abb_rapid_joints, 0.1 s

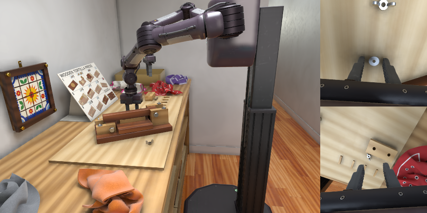R joints 120 53 -133 97 -70 15 -78, 496 -333 1009, 0 0 -100, 47 -88 0, 38. L joints 82 -2 -114 56 -66 5 61, 528 -12 844, 0 0 -100, -100 1 0, 37. Torso joints 797. Base. Camera 176 1091 1279, 17 -93 -32, -99 -16 -4
T_ROB_R: MoveAbsJ [120.0,52.8,-133.0,97.0,-69.6,15.3,-77.7], vmax, fine, tool0;
T_ROB_R: g_MoveTo 38.4;
T_ROB_L: MoveAbsJ [81.5,-1.8,-114.0,56.4,-65.5,5.4,60.8], vmax, fine, tool0;
T_ROB_L: g_MoveTo 37.4;
Set_torso [797.2];
Set_base [0.0,0.0,0.0];

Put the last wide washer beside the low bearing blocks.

T_ROB_R: MoveAbsJ [120.0,52.7,-133.0,96.8,-69.6,15.4,-77.8], vmax, fine, tool0;
T_ROB_L: MoveAbsJ [81.3,-2.0,-114.1,56.2,-65.3,5.3,60.7], vmax, fine, tool0;
T_ROB_L: g_MoveTo 0.3;
Set_base [-0.1,-0.1,0.0];
